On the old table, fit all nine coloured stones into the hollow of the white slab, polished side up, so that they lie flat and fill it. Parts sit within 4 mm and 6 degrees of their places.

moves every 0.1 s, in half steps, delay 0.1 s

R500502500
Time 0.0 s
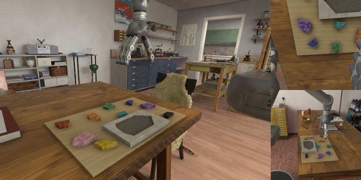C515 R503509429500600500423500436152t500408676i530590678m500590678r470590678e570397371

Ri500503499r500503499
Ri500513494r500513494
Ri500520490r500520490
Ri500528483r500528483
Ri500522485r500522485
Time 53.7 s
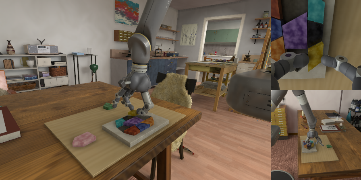C515 R502562395495600505428493569021t500475658i530600673m500520660r470606672e545408364

R498518499
R500512500
R502510501
hold
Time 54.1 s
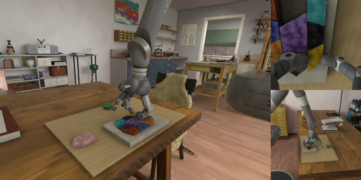C515 R502565395495600505428493569021t500475658i530600673m500520660r470606672e543410365

hold
hold
R500504500m500496499r500504497
Rt500501500m500499500r500502499
Rt500499500m500501500r500501500
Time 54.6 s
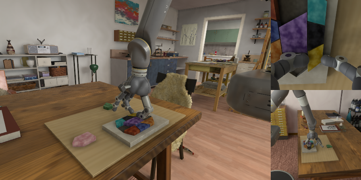C515 R502565395495600505428493569021t500475658i530600673m500520660r470605672e543410366

R500500500t500498500m500502500
R500490500t500496500m500504500
R499478502500496500500t500494500i500504498m500508500r500504497
R489474510500484500500t500490500i500513493m500512500r500511492
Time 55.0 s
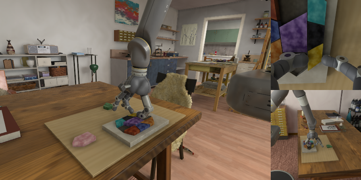C515 R502563395495600505428493569026t500473658i530600673m500522660r470606672e545408365

R477480521499468497500t500492500i500515491r500513490
R462490537499446497500t500495501i500515490r500513490
R448498547498426499500t500498500i500513490r500510492
R440502556498414499500
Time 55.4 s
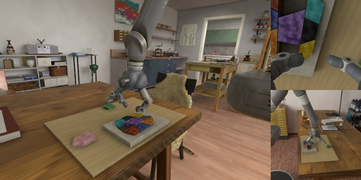C515 R493559402494600502406494534045t500465658i530618662m500533660r470621660e546410372

R434502562500406500500i500506495
R432502563500404500500r500502498
R434502562501406498500r500501499
R438508558501410498500i500501499
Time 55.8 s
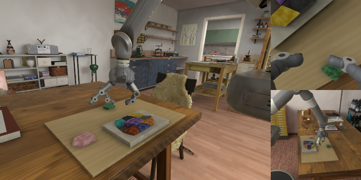C515 R480559414496600498404495471046t500464657i530624658m500533660r470624658e545421388

R442514553500416500500
R453520543502432501500
R466522530502454501500
R481516514502474501500
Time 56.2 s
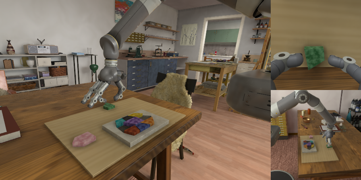C515 R469562425498600497436496423046t500464657i530624657m500533660r470624657e541434397

R494508506
hold
hold
R500516500
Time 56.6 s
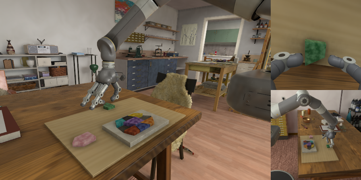C515 R467563426498600497442497419046t500464657i530624657m500533660r470624657e541435397

R500528500
R500526500
R500514500
hold
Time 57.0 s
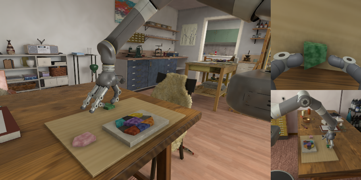C515 R467567426498600497442497419046t500464657i530624657m500533660r470624657e540438398

R500504500
hold
hold
Rt500503500m500496500
R500504500m500495500
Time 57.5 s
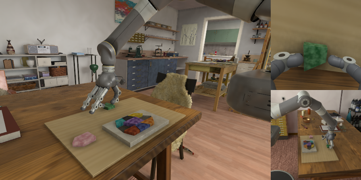C515 R467568426498600497442497419045t500465657i530624657m500533660r470624657e540438398

Rt500504500m500495500
Rt500506500m500495500
Rt500501500m500499500
Rt500502500i500498502m500497499r500498501
Rt500502499i500494505m500494498r500493506
Ri500493506r500493506
